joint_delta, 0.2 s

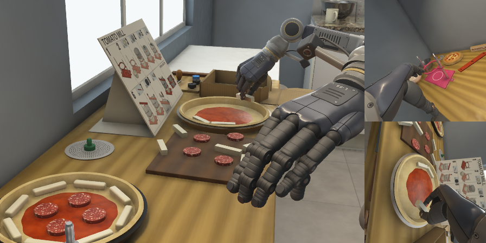R joints 70 58 -71 78 72 -64 -69, 561 -397 921, 31 -30 -90, 55 83 -9, 3, tips 14 34 124, 15 61 126, 7 43 73, -10 40 65, -21 39 58. L joints 28 25 14 134 164 97 -173, 355 484 1086, 28 29 -91, -44 -81 -39, 96, tips 15 12 123, 21 -106 124, 4 -106 125, -13 -107 122, -28 -104 102. Torso joints 604. Base. Camera 304 924 1322, 31 -88 -35, -94 -34 2

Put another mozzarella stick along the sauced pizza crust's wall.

R499499499502497501503497t500503499i500498499m500500500r500500500l500500501 B500500500
